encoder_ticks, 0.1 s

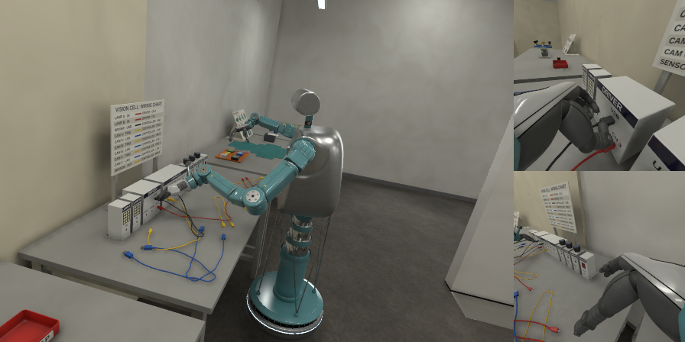R joints 72 68 -53 66 126 -78 -14, 517 -401 232, -23 63 -74, 94 35 0, 96, tips 15 -12 123, 21 106 124, 4 106 125. L joints 39 42 -31 94 -3 -76 127, 632 423 103, 73 -5 -68, -11 -99 -4, 13, tips 17 -27 106, 17 -67 108, 6 -43 73. Torso joints 298. Base. Camera 22 1563 694, 16 -94 -31, -97 -22 14
2868,2823,1449,2798,3478,1163,1891,96,15,-12,123,21,106,124,4,106,125,2487,2528,1690,3115,2009,1183,3496,13,17,-27,106,17,-67,108,6,-43,73,298,0,0,2048

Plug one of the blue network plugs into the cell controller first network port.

2868,2823,1449,2798,3478,1163,1891,96,15,-12,123,21,106,124,4,106,125,2457,2567,1719,3207,2035,1129,3489,13,17,-27,106,17,-66,108,6,-44,73,298,0,0,2048
